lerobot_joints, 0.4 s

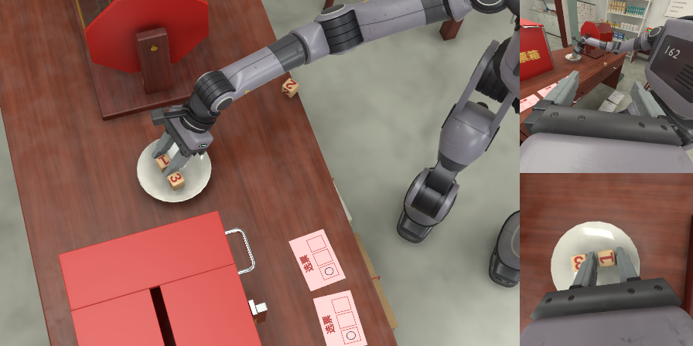R joints 37 51 -6 50 -139 61 3, 531 -686 788, 49 -28 -82, -50 -87 0, 37. L joints 49 26 -18 90 121 -90 127, 435 105 1062, -26 -96 -14, -96 27 -5, 94. Torso joints 305. Camera 1105 -248 2222, -40 -16 -90, -46 89 4
{"right_j1.pos": 37.4, "right_j2.pos": 51.5, "right_j3.pos": -6.1, "right_j4.pos": 49.6, "right_j5.pos": -138.5, "right_j6.pos": 60.6, "right_j7.pos": 2.8, "right_grip.pos": 39, "left_j1.pos": 48.8, "left_j2.pos": 26.0, "left_j3.pos": -18.0, "left_j4.pos": 90.3, "left_j5.pos": 120.9, "left_j6.pos": -90.2, "left_j7.pos": 126.6, "left_grip.pos": 100, "t1.pos": 304.6}

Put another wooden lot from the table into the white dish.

{"right_j1.pos": 33.8, "right_j2.pos": 53.3, "right_j3.pos": -2.2, "right_j4.pos": 57.4, "right_j5.pos": -139.0, "right_j6.pos": 65.9, "right_j7.pos": 5.3, "right_grip.pos": 38, "left_j1.pos": 48.8, "left_j2.pos": 26.0, "left_j3.pos": -18.0, "left_j4.pos": 90.3, "left_j5.pos": 120.9, "left_j6.pos": -90.2, "left_j7.pos": 126.6, "left_grip.pos": 100, "t1.pos": 304.6}
